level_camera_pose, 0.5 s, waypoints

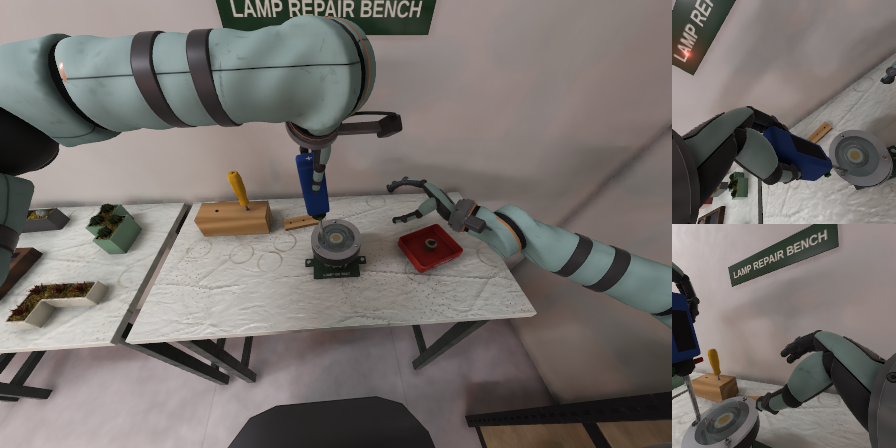R 129 336 363, -89 44 10, -7 -36 93, 63, tips 13 2 105, 18 77 105, 3 77 105. L -33 239 324, -3 100 0, 30 1 -95, 35, tips 7 -13 104, 20 -60 106, 4 -62 106. Base. Head -4 40. Camera 536, 1 74 67, 100 -1 0
R532584341411544510493464593063t500500500i500500500m500500500 L492560331497600500530501405035t500500500i500500500m500500500 B500500500 E500500

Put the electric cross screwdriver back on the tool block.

Ri500501500 L489557330497600498530500404020t508464489i497523491m499514495
